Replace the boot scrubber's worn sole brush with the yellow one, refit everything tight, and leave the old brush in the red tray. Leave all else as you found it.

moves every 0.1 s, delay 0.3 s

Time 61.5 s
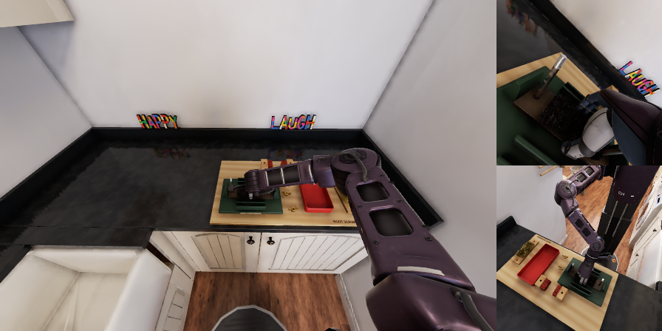C544 R501641356500600500504500600051t513508604i520571605m505572606r492534555l482533551e556565309

Rt502529493i499486498m500486496r500500497l501500498
Rt503539488i498481497m500481495
R499492499l501500498
R499480499t503538487i498479496m500479494r500500498l501500498
R499469499t504538487r500500498
R499463498r500500498l500500498
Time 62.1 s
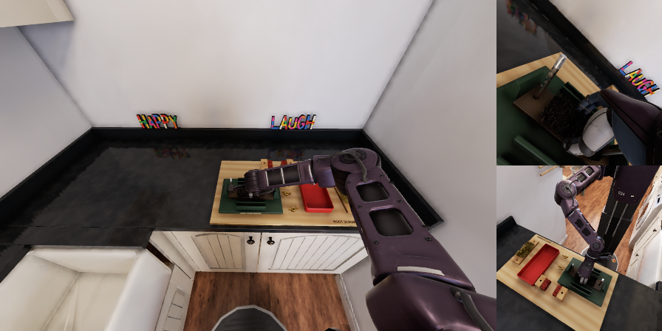C544 R501642356500600500504500600044t513512604i520568605m505569605r492534553l482533549e556565309

R499461499
R499460499r500500498l500500498
R499461499
R499462499
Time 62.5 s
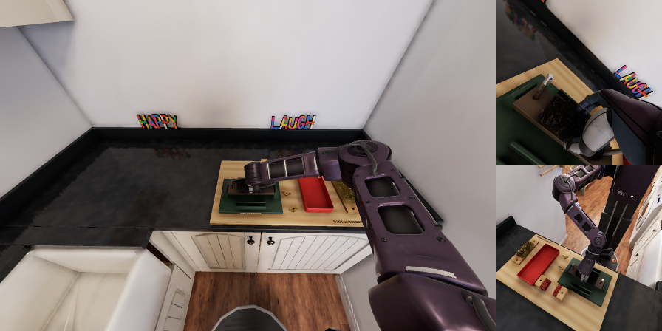C544 R501631355500600500504500600044t513512604i520568605m506568605r492534551l483533547e558559309

R505467500500504500500r500501498l500501499
R515475501500510500500e507481496
R525484503500516500500e507478495
R532489504500519499500e507481495
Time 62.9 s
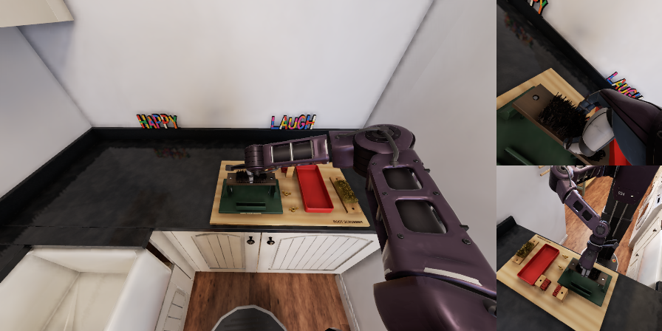C544 R501616355500600500504500600044t513512604i520568605m506568605r492534549l483533545e561549308

R534493503500519499500r499501499l500501499e508483494
R536496503500519500500e510488494
R536499504500519500500e509489494
R536500504500520500500e507490495
